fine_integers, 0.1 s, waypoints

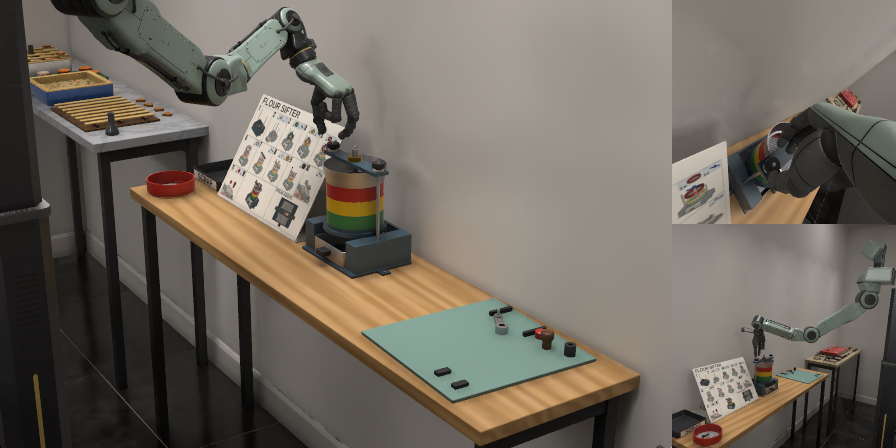R 727 242 288, 0 0 -100, 44 -90 0, 41, tips 20 26 148, 30 86 150, 8 86 150, -14 49 80. Base. Camera -581 -1855 966, 50 79 -35, 85 -53 0
72699,24173,28829,-30549,-7144,7,4090,1956,2584,14845,3033,8595,14999,797,8573,15005,-1352,4855,7965,0,0,0

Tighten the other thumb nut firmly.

72646,22732,31483,-29416,-11023,-9,4116,1945,2606,14843,3036,8563,15002,783,8630,15018,-1350,4855,7975,7,0,7
